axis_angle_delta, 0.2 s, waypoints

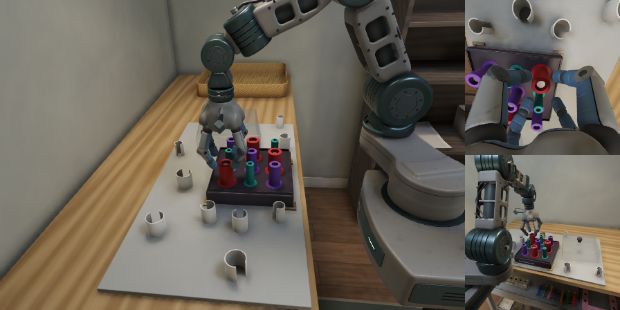R 490 -131 132, 1 -1 -100, 77 -63 2, 57, tips 0 -38 158, 37 0 158, 0 37 157, -37 0 157. Base. Camera 370 536 552, 12 -84 -52, -99 -12 -4

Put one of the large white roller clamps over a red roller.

position: 3.0 -0.6 2.3; rotation: 0.01 0.00 -1.00 1.5; gripper: 6.2; thumb: 0.0 -0.3 0.0; index: 0.4 0.0 0.0; middle: 0.0 0.3 0.0; ring: -0.3 0.0 0.0
